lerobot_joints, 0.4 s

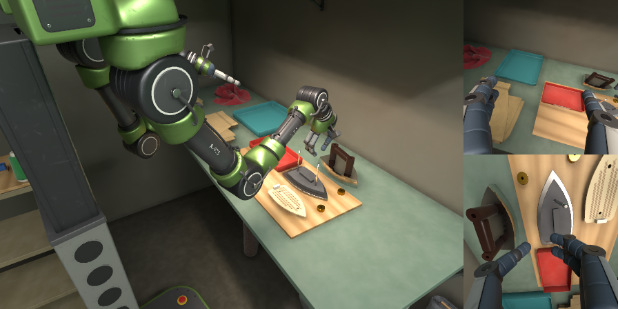R joints -6 26 91 -8 -77 -161, 679 -158 1055, 4 10 -99, -98 21 -2, 30, tips 0 -24 145, 12 23 146, -12 23 147. L joints 14 9 142 52 -100 90, 550 223 1259, 82 0 -58, 0 -100 1, 126, tips 0 75 145, 12 -74 147, -12 -74 147. Torso joints 729. Base. Camera -109 -708 1646, 49 68 -55, 79 -61 -4
{"right_j1.pos": -6.1, "right_j2.pos": 26.5, "right_j3.pos": 91.3, "right_j4.pos": -7.6, "right_j5.pos": -76.9, "right_j6.pos": -161.0, "right_grip.pos": 24, "right_thumb_x.pos": 0.0, "right_thumb_y.pos": -24.1, "right_thumb_z.pos": 145.4, "right_index_x.pos": 11.5, "right_index_y.pos": 22.7, "right_index_z.pos": 146.4, "right_middle_x.pos": -11.5, "right_middle_y.pos": 23.4, "right_middle_z.pos": 146.7, "left_j1.pos": 14.4, "left_j2.pos": 8.9, "left_j3.pos": 142.5, "left_j4.pos": 52.4, "left_j5.pos": -99.7, "left_j6.pos": 89.6, "left_grip.pos": 100, "left_thumb_x.pos": 0.0, "left_thumb_y.pos": 75.2, "left_thumb_z.pos": 145.4, "left_index_x.pos": 11.5, "left_index_y.pos": -74.1, "left_index_z.pos": 146.5, "left_middle_x.pos": -11.5, "left_middle_y.pos": -74.1, "left_middle_z.pos": 146.5, "t1.pos": 728.5, "forward.pos": 0.0, "left.pos": 0.0, "turn_left.pos": 0.0}

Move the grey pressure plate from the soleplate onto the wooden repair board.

{"right_j1.pos": -9.4, "right_j2.pos": 22.6, "right_j3.pos": 98.7, "right_j4.pos": -11.8, "right_j5.pos": -82.7, "right_j6.pos": -163.8, "right_grip.pos": 24, "right_thumb_x.pos": 0.0, "right_thumb_y.pos": -23.5, "right_thumb_z.pos": 145.4, "right_index_x.pos": 11.5, "right_index_y.pos": 22.5, "right_index_z.pos": 146.5, "right_middle_x.pos": -11.5, "right_middle_y.pos": 23.3, "right_middle_z.pos": 146.1, "left_j1.pos": 14.4, "left_j2.pos": 9.0, "left_j3.pos": 142.4, "left_j4.pos": 52.3, "left_j5.pos": -99.6, "left_j6.pos": 89.6, "left_grip.pos": 100, "left_thumb_x.pos": 0.0, "left_thumb_y.pos": 75.2, "left_thumb_z.pos": 145.4, "left_index_x.pos": 11.5, "left_index_y.pos": -74.1, "left_index_z.pos": 146.5, "left_middle_x.pos": -11.5, "left_middle_y.pos": -74.1, "left_middle_z.pos": 146.5, "t1.pos": 728.6, "forward.pos": 0.1, "left.pos": 0.0, "turn_left.pos": 0.0}
